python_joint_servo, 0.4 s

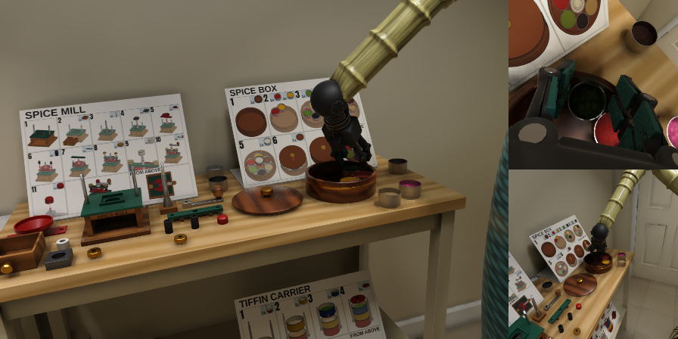R joints 137 27 26 114 92 72 141, 717 -325 74, 17 -58 -79, -97 -26 -2, 56. Torso joints 585. Camera -13 548 426, 77 -56 -31, -61 -79 -7
arm.servo_j([2.387, 0.471, 0.463, 1.985, 1.597, 1.257, 2.469])
arm.gripper.move(0.056)
torso.move(0.585)

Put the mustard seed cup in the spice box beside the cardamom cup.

arm.servo_j([2.408, 0.474, 0.469, 1.987, 1.610, 1.266, 2.447])
